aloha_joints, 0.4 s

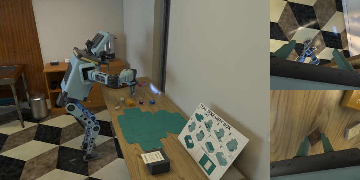R joints 121 71 -95 114 -89 88 -71, 442 -371 52, 0 0 -100, -91 -41 0, 35. L joints 108 84 -74 135 95 -96 -81, 342 361 87, 0 0 -100, 74 -67 0, 110. Torso joints 410. Base. Camera -245 -2091 880, 35 85 -40, 92 -38 0
[1.879, 1.464, -1.292, 2.352, 1.654, -1.677, -1.421, 1.00, 2.104, 1.244, -1.665, 1.992, -1.557, 1.541, -1.247, 0.31, 0.410, 0.000, 0.000, 0.000]

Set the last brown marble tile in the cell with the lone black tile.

[1.878, 1.464, -1.293, 2.352, 1.652, -1.676, -1.421, 1.00, 2.170, 1.130, -1.673, 2.143, -1.506, 1.561, -0.777, 0.00, 0.411, 0.000, 0.000, 0.000]
